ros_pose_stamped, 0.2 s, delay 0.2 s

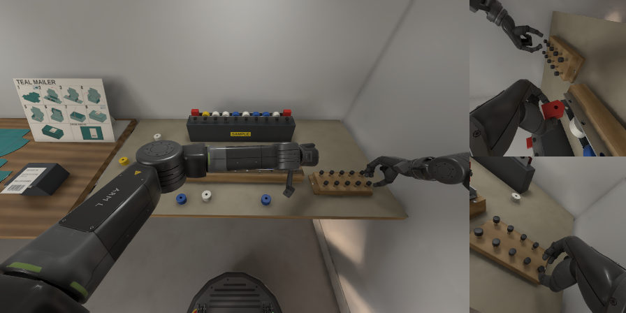R 444 -508 82, 0 5 -100, 100 -1 0, 27, tips 15 26 124, 24 68 125, 6 68 126, -10 40 66, -22 39 60. L 516 -244 113, 70 -1 -71, 2 100 0, 16, tips 15 -24 124, 15 -65 125, 7 -45 63, -10 -42 56, -22 -42 51. Base. Head 0 45. Camera 92 -4 586, 68 0 -73, 0 -100 0
right_pose: {position: {x: 0.4444, y: -0.5083, z: 0.0820}, orientation: {x: -0.711, y: -0.703, z: -0.018, w: 0.019}}
right_gripper: {position: 0.0271}
right_thumb: {thumb_x: 0.0150, thumb_y: 0.0256, thumb_z: 0.1241}
right_index: {index_x: 0.0236, index_y: 0.0677, index_z: 0.1254}
right_middle: {middle_x: 0.0060, middle_y: 0.0677, middle_z: 0.1255}
right_ring: {ring_x: -0.0098, ring_y: 0.0401, ring_z: 0.0661}
right_little: {little_x: -0.0215, little_y: 0.0391, little_z: 0.0597}
left_pose: {position: {x: 0.5159, y: -0.2440, z: 0.1135}, orientation: {x: 0.007, y: 0.926, z: -0.004, w: 0.378}}
left_gripper: {position: 0.0163}
left_thumb: {thumb_x: 0.0150, thumb_y: -0.0240, thumb_z: 0.1243}
left_index: {index_x: 0.0149, index_y: -0.0652, index_z: 0.1252}
left_middle: {middle_x: 0.0067, middle_y: -0.0454, middle_z: 0.0626}
left_ring: {ring_x: -0.0101, ring_y: -0.0424, ring_z: 0.0560}
left_little: {little_x: -0.0219, little_y: -0.0416, little_z: 0.0508}
base: {forward: 0.0000, left: 0.0000, turn_left: 0.000}
head: {pan: -0.001, tilt: 0.783}

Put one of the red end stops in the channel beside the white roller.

right_pose: {position: {x: 0.4444, y: -0.5087, z: 0.0819}, orientation: {x: -0.711, y: -0.703, z: -0.018, w: 0.018}}
right_gripper: {position: 0.0273}
right_thumb: {thumb_x: 0.0151, thumb_y: 0.0253, thumb_z: 0.1241}
right_index: {index_x: 0.0235, index_y: 0.0672, index_z: 0.1250}
right_middle: {middle_x: 0.0060, middle_y: 0.0682, middle_z: 0.1258}
right_ring: {ring_x: -0.0098, ring_y: 0.0401, ring_z: 0.0660}
right_little: {little_x: -0.0215, little_y: 0.0392, little_z: 0.0601}
left_pose: {position: {x: 0.5150, y: -0.2475, z: 0.1104}, orientation: {x: 0.007, y: 0.930, z: -0.003, w: 0.368}}
left_gripper: {position: 0.0010}
left_thumb: {thumb_x: 0.0168, thumb_y: -0.0431, thumb_z: 0.1194}
left_index: {index_x: 0.0181, index_y: -0.0483, index_z: 0.1195}
left_middle: {middle_x: 0.0067, middle_y: -0.0454, middle_z: 0.0625}
left_ring: {ring_x: -0.0106, ring_y: -0.0419, ring_z: 0.0565}
left_little: {little_x: -0.0215, little_y: -0.0416, little_z: 0.0507}
base: {forward: 0.0000, left: 0.0001, turn_left: 0.000}
